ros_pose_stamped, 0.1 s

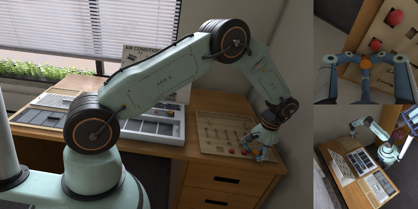R 216 -556 8, 0 0 -100, 100 3 0, 23, tips 0 -20 131, 17 9 132, -17 9 132. Base. Camera -364 -177 562, 84 7 -54, 13 -99 7
pose: {position: {x: 0.2158, y: -0.5557, z: 0.0076}, orientation: {x: 0.695, y: 0.719, z: 0.000, w: 0.002}}
gripper: {position: 0.0232}
thumb: {thumb_x: 0.0000, thumb_y: -0.0205, thumb_z: 0.1314}
index: {index_x: 0.0169, index_y: 0.0090, index_z: 0.1317}
middle: {middle_x: -0.0170, middle_y: 0.0091, middle_z: 0.1318}
base: {forward: 0.0000, left: 0.0000, turn_left: 0.000}

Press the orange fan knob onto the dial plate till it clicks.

pose: {position: {x: 0.2158, y: -0.5557, z: 0.0131}, orientation: {x: 0.695, y: 0.719, z: 0.000, w: 0.002}}
gripper: {position: 0.0087}
thumb: {thumb_x: 0.0000, thumb_y: -0.0175, thumb_z: 0.1297}
index: {index_x: 0.0111, index_y: 0.0064, index_z: 0.1286}
middle: {middle_x: -0.0113, middle_y: 0.0065, middle_z: 0.1287}
base: {forward: -0.0001, left: 0.0000, turn_left: 0.000}
